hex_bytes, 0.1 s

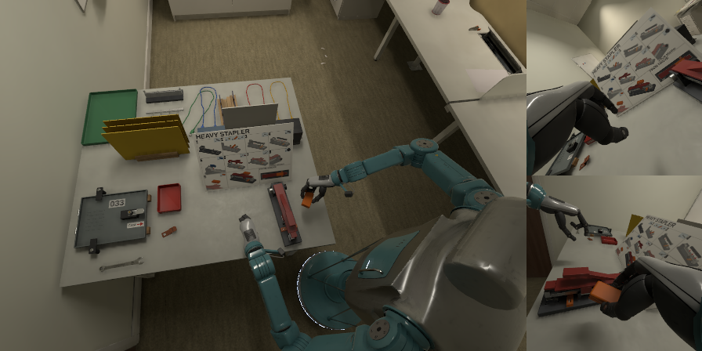R 236 984 355, -26 87 -43, -92 -9 39, 18, tips 15 24 124, 16 69 125, 6 45 63. L -22 973 236, -17 91 38, 37 42 -83, 19, tips 15 -23 124, 16 -71 125, 6 -43 74. Base. Camera 1966, 4 91 42, 100 -5 0

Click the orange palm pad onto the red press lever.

89E81882684F819741F87800800800800800800800800800800800800800800800CD3800800800800800800800800800800800800
